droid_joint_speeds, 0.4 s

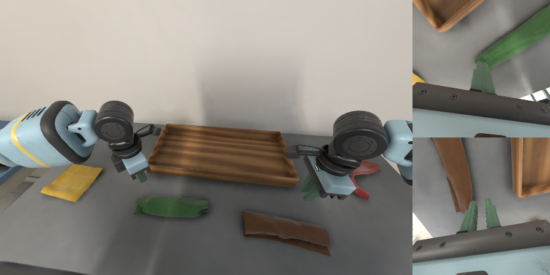R joints 124 54 -105 120 94 -82 -25, 420 -237 121, 0 1 -100, 100 1 0, 16. L joints 99 54 -78 121 85 -96 21, 418 237 111, 0 0 -100, -71 -71 0, 0. Torso joints 452. Base. Head 7 41. Camera 170 10 515, 74 9 -66, 12 -99 0

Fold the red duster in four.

[0.00, 0.00, 0.00, 0.00, 0.00, 0.00, 0.00, 0.86, 0.00, 0.00, 0.00, 0.00, 0.00, 0.00, 0.00, 1.00, 0.000, -0.002, -0.177, 0.002, 0.00, 0.00]
